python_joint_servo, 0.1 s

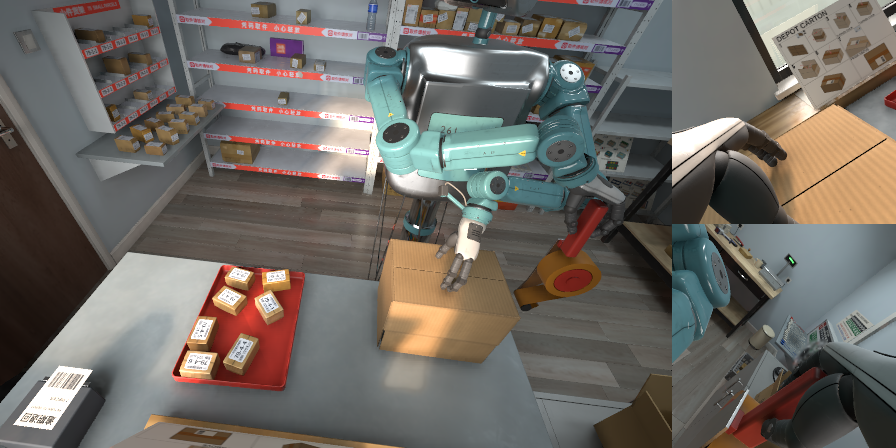R joints 74 -1 -63 78 72 -64 -14, 445 168 409, 10 16 -98, 12 98 18, 17, tips 16 32 124, 20 62 125, 5 64 124. L joints 52 12 -77 102 17 -78 83, 432 -65 239, 2 -27 -96, -100 7 -4, 88, tips 17 6 124, 21 -96 126, 5 -99 125. Torso joints 548. Base. Camera 935 -344 797, -75 1 -66, -4 100 6
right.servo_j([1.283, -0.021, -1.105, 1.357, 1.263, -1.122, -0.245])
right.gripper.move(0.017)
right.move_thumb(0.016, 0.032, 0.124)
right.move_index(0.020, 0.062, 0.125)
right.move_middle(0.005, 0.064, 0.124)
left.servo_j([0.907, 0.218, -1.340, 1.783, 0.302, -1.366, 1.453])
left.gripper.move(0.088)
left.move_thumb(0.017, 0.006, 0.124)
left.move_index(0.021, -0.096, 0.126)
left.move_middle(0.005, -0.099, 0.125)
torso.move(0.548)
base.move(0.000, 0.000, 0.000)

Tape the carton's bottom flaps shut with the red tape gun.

right.servo_j([1.295, -0.009, -1.093, 1.350, 1.306, -1.169, -0.257])
right.gripper.move(0.002)
right.move_thumb(0.018, 0.058, 0.114)
right.move_index(0.020, 0.046, 0.118)
right.move_middle(0.005, 0.054, 0.120)
left.servo_j([0.897, 0.216, -1.350, 1.765, 0.293, -1.352, 1.455])
left.gripper.move(0.087)
left.move_thumb(0.015, 0.003, 0.125)
left.move_index(0.021, -0.097, 0.125)
left.move_middle(0.004, -0.099, 0.125)
